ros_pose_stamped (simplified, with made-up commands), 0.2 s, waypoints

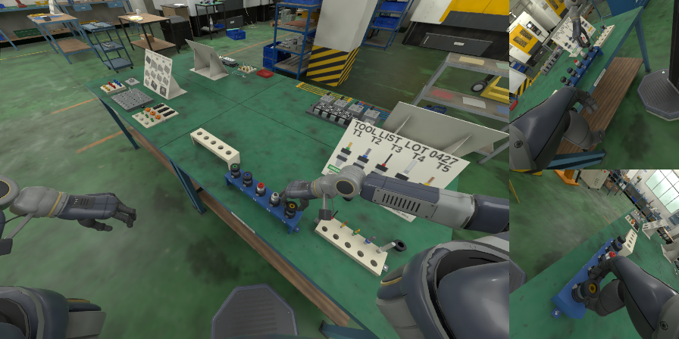R 395 -173 147, 0 -1 -100, 54 84 -1, 34, tips 16 23 124, 24 72 125, 6 72 125, -10 43 56, -22 42 51. L 340 374 225, 0 0 -100, -25 97 0, 40, tips 15 -19 124, 24 -74 125, 7 -74 125, -10 -40 66, -21 -39 60. Base. Camera 108 -6 713, 64 -6 -76, -9 -100 0
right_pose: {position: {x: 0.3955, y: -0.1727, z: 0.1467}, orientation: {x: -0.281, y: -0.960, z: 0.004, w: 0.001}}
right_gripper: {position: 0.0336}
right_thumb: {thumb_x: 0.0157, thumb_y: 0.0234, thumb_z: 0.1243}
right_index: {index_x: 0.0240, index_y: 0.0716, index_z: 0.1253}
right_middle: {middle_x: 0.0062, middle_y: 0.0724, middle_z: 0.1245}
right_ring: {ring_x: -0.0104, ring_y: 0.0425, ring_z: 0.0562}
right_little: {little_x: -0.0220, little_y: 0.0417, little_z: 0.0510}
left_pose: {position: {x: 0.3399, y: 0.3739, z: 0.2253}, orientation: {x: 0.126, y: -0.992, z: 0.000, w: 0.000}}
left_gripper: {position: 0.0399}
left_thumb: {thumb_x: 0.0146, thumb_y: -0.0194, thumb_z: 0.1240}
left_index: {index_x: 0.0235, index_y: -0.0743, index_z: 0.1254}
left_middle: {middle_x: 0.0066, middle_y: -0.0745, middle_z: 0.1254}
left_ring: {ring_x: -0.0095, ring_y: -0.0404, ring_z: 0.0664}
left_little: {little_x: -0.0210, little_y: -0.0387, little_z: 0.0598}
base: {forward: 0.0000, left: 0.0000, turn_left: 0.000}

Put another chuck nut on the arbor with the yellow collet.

right_pose: {position: {x: 0.3958, y: -0.1730, z: 0.1447}, orientation: {x: -0.555, y: -0.832, z: 0.003, w: -0.001}}
right_gripper: {position: 0.0183}
right_thumb: {thumb_x: 0.0184, thumb_y: 0.0494, thumb_z: 0.1163}
right_index: {index_x: 0.0222, index_y: 0.0588, index_z: 0.1224}
right_middle: {middle_x: 0.0059, middle_y: 0.0606, middle_z: 0.1208}
right_ring: {ring_x: -0.0106, ring_y: 0.0428, ring_z: 0.0561}
right_little: {little_x: -0.0213, little_y: 0.0409, little_z: 0.0518}
left_pose: {position: {x: 0.3405, y: 0.3739, z: 0.2250}, orientation: {x: 0.126, y: -0.992, z: -0.002, w: -0.003}}
left_gripper: {position: 0.0402}
left_thumb: {thumb_x: 0.0147, thumb_y: -0.0190, thumb_z: 0.1240}
left_index: {index_x: 0.0236, index_y: -0.0739, index_z: 0.1254}
left_middle: {middle_x: 0.0067, middle_y: -0.0744, middle_z: 0.1254}
left_ring: {ring_x: -0.0096, ring_y: -0.0405, ring_z: 0.0650}
left_little: {little_x: -0.0213, little_y: -0.0391, little_z: 0.0594}
base: {forward: 0.0000, left: -0.0006, turn_left: 0.001}
